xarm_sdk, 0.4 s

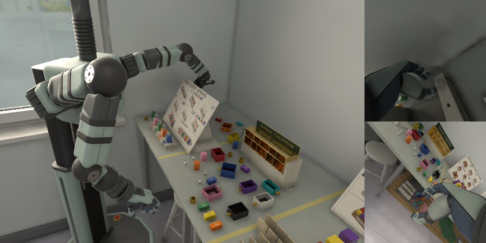R 383 -238 100, 0 -1 -100, 74 68 -1, 48, tips 13 9 105, 20 69 105, 6 70 105, -8 33 55. L 243 720 110, 0 0 -100, 87 -50 0, 29, tips 12 -18 104, 20 -60 105, 5 -60 105, -8 -34 55. Base. Camera 678 -715 708, -30 84 -46, 94 35 2
right.set_servo_cartesian([383.4, -238.4, 100.2, -179.6, 0.2, 132.5])
right.set_gripper_position(505)
right.move_thumb(12.9, 8.8, 104.6)
right.move_index(20.4, 69.0, 105.4)
right.move_middle(5.8, 69.7, 105.5)
right.move_ring(-8.4, 33.5, 55.1)
left.set_servo_cartesian([243.4, 719.6, 110.0, 179.9, 0.1, 60.0])
left.set_gripper_position(307)
left.move_thumb(12.3, -18.4, 104.4)
left.move_index(20.4, -60.1, 105.4)
left.move_middle(5.5, -60.1, 104.9)
left.move_ring(-8.1, -33.7, 55.5)
base.move(0.0, 0.0, 0.0)

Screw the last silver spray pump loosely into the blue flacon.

right.set_servo_cartesian([383.5, -238.1, 100.2, -179.7, 0.1, 132.5])
right.set_gripper_position(510)
right.move_thumb(13.0, 8.9, 104.6)
right.move_index(20.3, 68.4, 105.4)
right.move_middle(5.8, 69.8, 105.5)
right.move_ring(-8.4, 33.6, 54.9)
left.set_servo_cartesian([242.8, 720.0, 104.1, 179.9, 0.1, 60.0])
left.set_gripper_position(304)
left.move_thumb(12.5, -18.0, 104.4)
left.move_middle(5.5, -60.3, 104.9)
left.move_ring(-8.1, -34.0, 54.9)
